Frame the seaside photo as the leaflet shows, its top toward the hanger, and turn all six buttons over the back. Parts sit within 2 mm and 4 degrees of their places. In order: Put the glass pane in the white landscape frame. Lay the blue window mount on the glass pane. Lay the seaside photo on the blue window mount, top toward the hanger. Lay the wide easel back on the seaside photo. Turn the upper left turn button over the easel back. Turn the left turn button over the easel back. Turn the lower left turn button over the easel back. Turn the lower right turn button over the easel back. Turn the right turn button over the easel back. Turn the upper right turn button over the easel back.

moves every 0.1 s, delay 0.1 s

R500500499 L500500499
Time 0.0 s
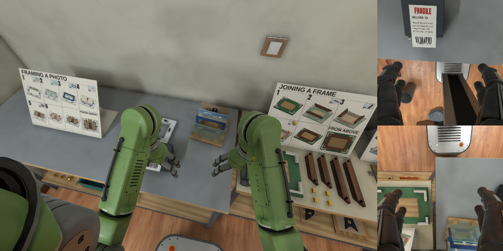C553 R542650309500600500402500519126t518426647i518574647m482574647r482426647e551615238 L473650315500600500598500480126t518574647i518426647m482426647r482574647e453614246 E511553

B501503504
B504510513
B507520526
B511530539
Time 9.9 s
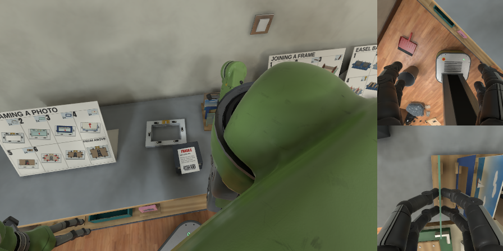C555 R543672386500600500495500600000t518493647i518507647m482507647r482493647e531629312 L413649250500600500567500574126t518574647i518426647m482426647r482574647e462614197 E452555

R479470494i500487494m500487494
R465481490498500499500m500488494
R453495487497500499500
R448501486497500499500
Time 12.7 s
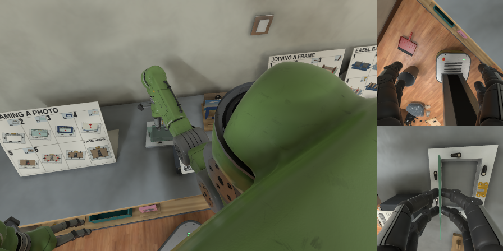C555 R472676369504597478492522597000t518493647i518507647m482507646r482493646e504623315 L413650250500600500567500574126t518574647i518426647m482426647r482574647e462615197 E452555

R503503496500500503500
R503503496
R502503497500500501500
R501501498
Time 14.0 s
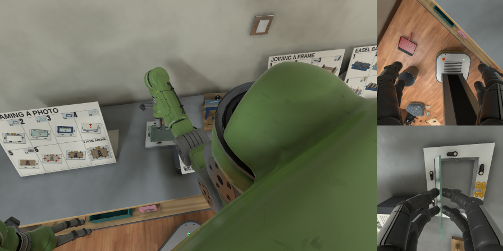C555 R472679371502598479493521597001t518492647i518509647m482509647r482492647e505625315 L413650250500600500567500574126t518574647i518426647m482426647r482574647e462615197 E452555

R500508513t500492500i500508500m500509499r500492500
R499511513t500487500i500513500m500513500r500487500
R500513511t500484500i500516500m500516500r500483500
R500513509m500512500
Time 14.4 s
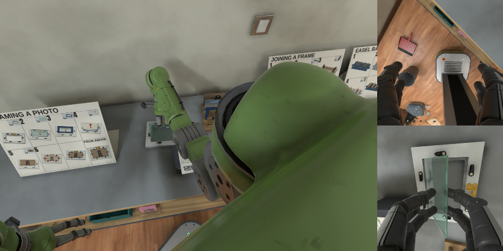C555 R472683377502598478493522597016t518484647i518516647m482516647r482485646e503624321 L413650250500600500567500574126t518574647i518426647m482426647r482574647e462615197 E452555

R500513506
R500512504r500497500
R500511501
R500507500
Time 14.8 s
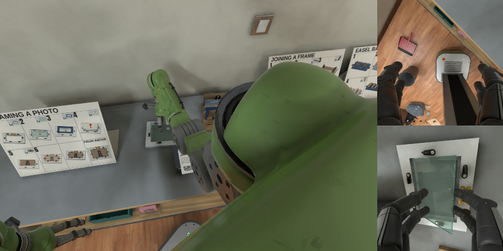C555 R472689381502598478493522597039t518472647i518528647m482528647r482472647e502624324 L413650250500600500567500574126t518574647i518426647m482426647r482574647e462615197 E452555

R500503501
R500500503
R500498504
R500498504
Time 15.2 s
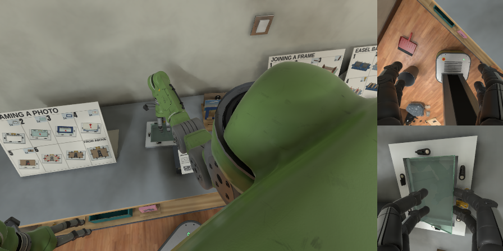C555 R471692382502598479493521597040t518472647i518528647m482528647r482472647e502624325 L413650250500600500567500574126t518574647i518426647m482426647r482574647e462615197 E452555

R500499504
R500499504
hold
hold
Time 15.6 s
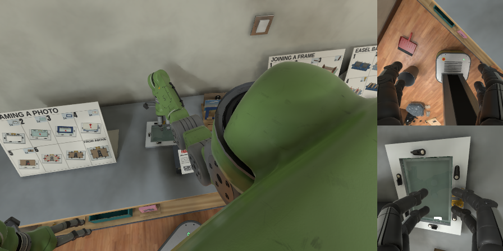C555 R471692384502598479493521597040t518472647i518528647m482528647r482472647e501622327 L413650250500600500567500574126t518574647i518426647m482426647r482574647e462615197 E452555

hold
R507494500501500500500t500506500i500494500m500495500r500505500
R515488502502500500500
R527480504504500501500i500494500m500495500r500505500
